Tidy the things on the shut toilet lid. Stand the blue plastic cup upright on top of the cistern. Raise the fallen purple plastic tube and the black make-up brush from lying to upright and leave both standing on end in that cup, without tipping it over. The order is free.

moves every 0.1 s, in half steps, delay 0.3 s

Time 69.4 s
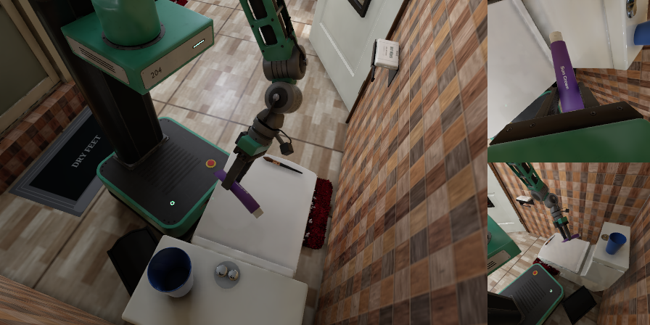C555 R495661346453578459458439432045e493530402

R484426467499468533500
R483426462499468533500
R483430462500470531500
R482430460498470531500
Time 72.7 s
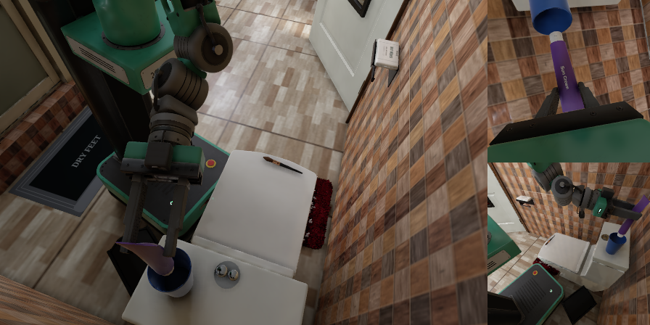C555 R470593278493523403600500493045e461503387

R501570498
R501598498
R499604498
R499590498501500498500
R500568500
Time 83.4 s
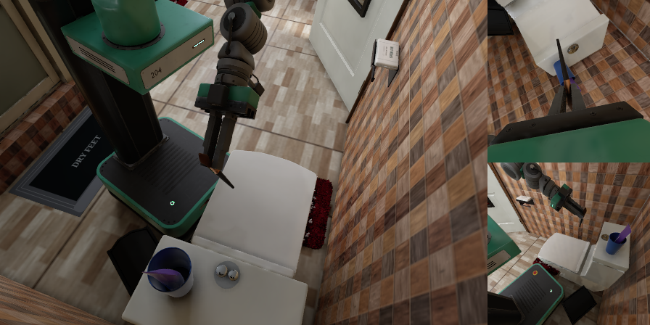C555 R486607322479552417589475462014e470498410

R457458406483474526500
R461468407484478523500
R465478414487482517500
R476492434492488512500
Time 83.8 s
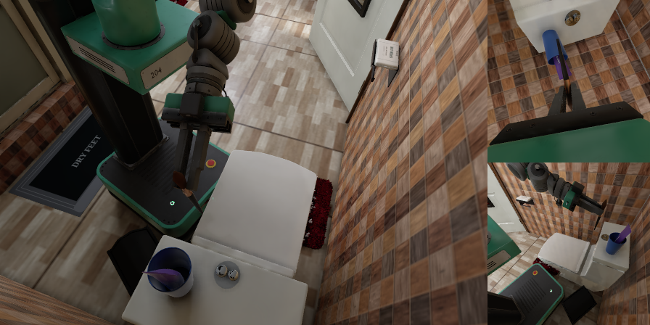C555 R477596304487539409598490481014e463496404

R487500457
R496506476
hold
R501502496
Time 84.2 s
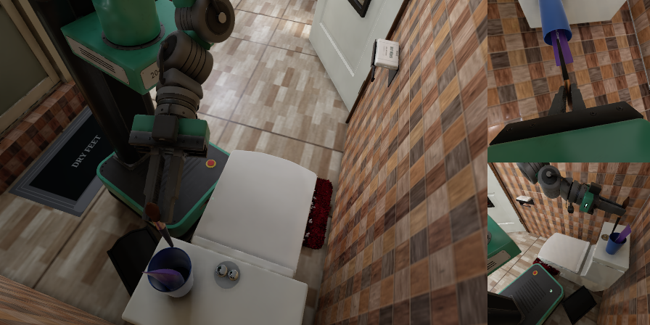C555 R471592289492531405600500492014e459497396

hold
hold
R500526500
R501554498
R501590498
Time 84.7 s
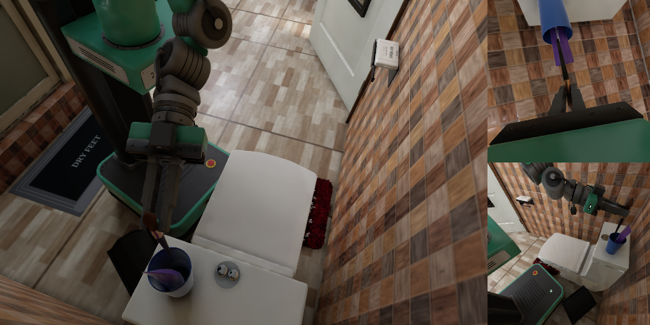C555 R471593287493531405600500492014e458498394

R502602499
R500600500
R500580500
R500556500
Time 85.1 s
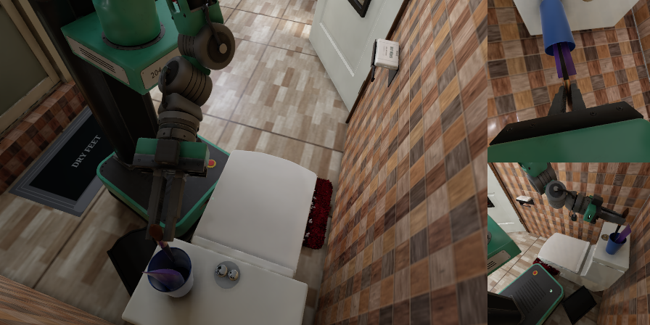C555 R471605286493531405600500492014e463504389

R499542502
R501524498
R500516500500498500513
R500508500
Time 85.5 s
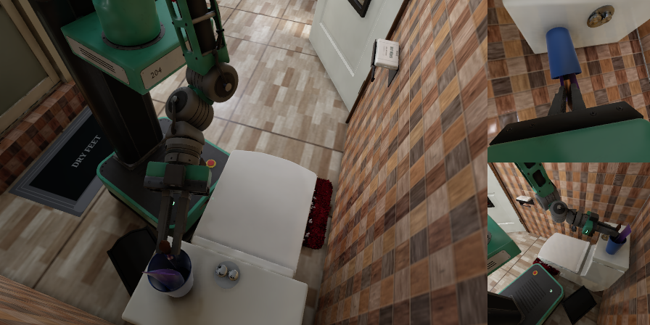C555 R471619286493531405600500492014e470518381

R499504502500500500500
hold
R500500500
hold
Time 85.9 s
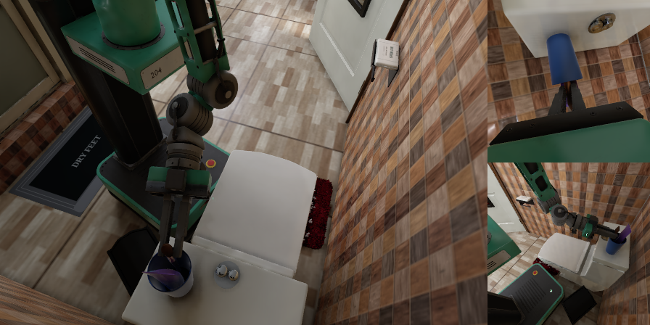C555 R471622286493531405600500493014e471521380

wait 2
R502496517
R503490536
R504480561
R505470572
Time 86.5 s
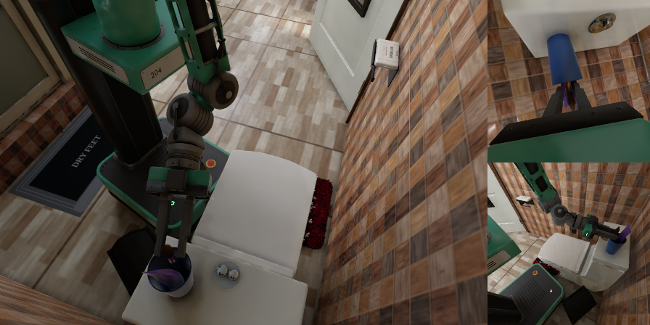C555 R471622286493531405600500493027e472521380

R505460582
R506452578
R505454568
R503462551
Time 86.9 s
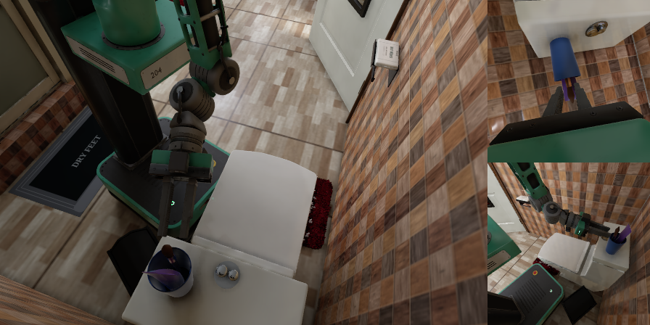C555 R472619296493531405600500493027e474518386

R501478527
R501490511
hold
hold
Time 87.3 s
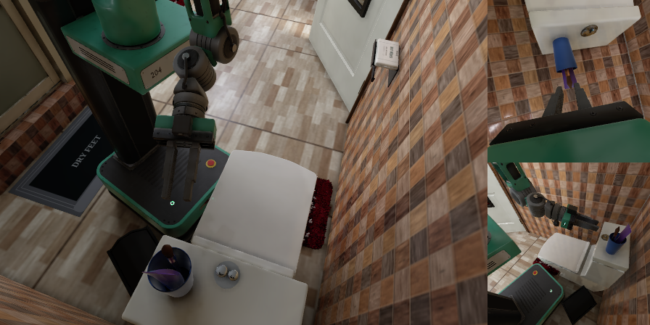C555 R472611309493531405600500493027e474510398

hold
hold
hold
hold
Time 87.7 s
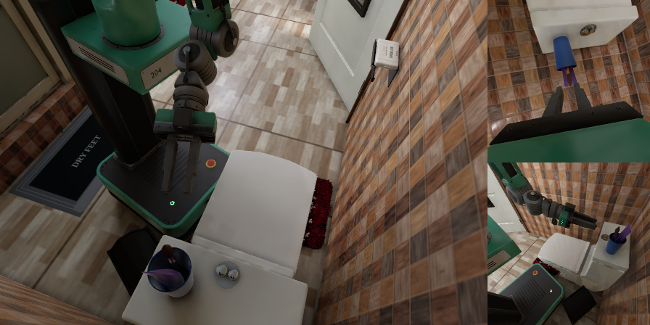C555 R473609311493531405600500493027e473509399

hold
hold
hold
hold
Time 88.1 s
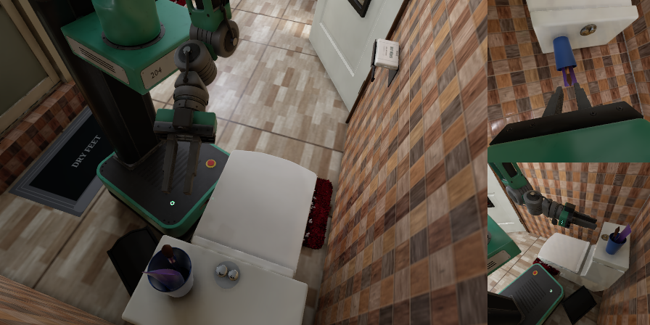C555 R473609311493531405600500493027e473509399

hold
hold
hold
hold
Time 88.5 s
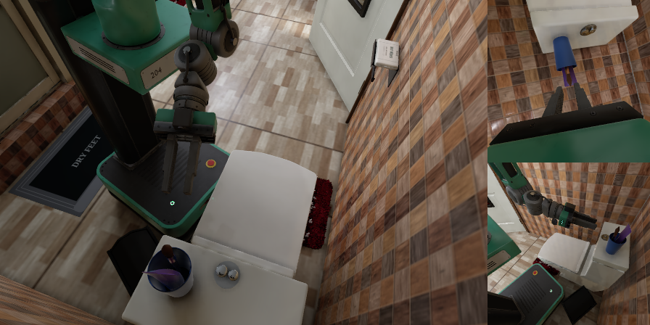C555 R473610311493531405600500493027e473509399

done
